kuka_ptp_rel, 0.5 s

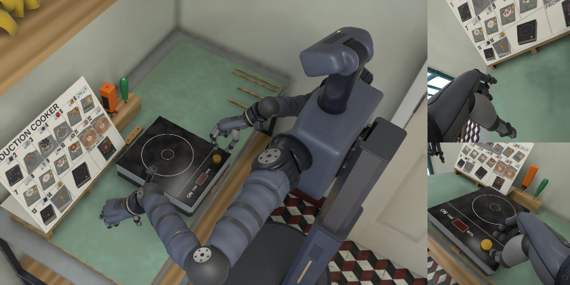R joints 19 23 -59 137 10 -80 56, 336 49 958, -3 37 -93, 92 38 12, 24, tips 15 27 124, 24 66 125, 6 66 126, -10 40 66, -21 39 59. L joints 55 98 -79 123 42 -52 76, 412 479 963, 0 0 -100, -88 -48 0, 71, tips 15 12 123, 16 -104 124, 6 -44 74, -10 -40 66, -21 -39 59. Torso joints 758. Base. Camera -142 923 2253, 31 -53 -79, -80 -59 8

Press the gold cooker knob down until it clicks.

R: PTP_REL {A1 1.49, A2 1.57, A3 2.18, A4 -0.43, A5 2.94, A6 -0.22, A7 -0.94}
R: GRIP(34.8)
R: SET_thumb({thumb_x -0.2, thumb_y -7.4, thumb_z 0.0})
R: SET_index({index_x 0.0, index_y 7.9, index_z 0.0})
R: SET_middle({middle_x 0.0, middle_y 8.0, middle_z 0.0})
L: PTP_REL {A1 0.03, A2 -0.10, A3 0.05, A4 0.08, A5 -0.03, A6 -0.22, A7 0.05}
L: GRIP(71.2)
